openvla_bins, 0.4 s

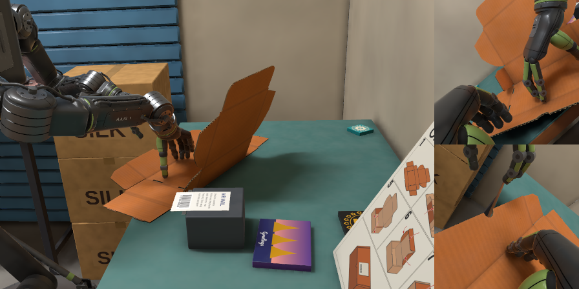R -122 54 1205, 6 92 39, 21 -40 89, 96, tips 17 -7 123, 21 104 125, 4 106 125, -12 107 122, -28 105 102. L -205 -41 1324, 44 87 21, -85 33 42, 47, tips 15 -16 124, 21 -78 125, 4 -78 125, -12 -79 122, -28 -81 109. Base. Camera 1297, -5 -93 -38

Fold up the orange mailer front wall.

144 129 109 130 170 146 255 127 125 128 128 128 128 128 128 128 128 128 128 128 128 128 157 148 132 116 147 99 124 128 128 128 128 128 128 128 128 128 128 128 128 128 128 128 128 128 128
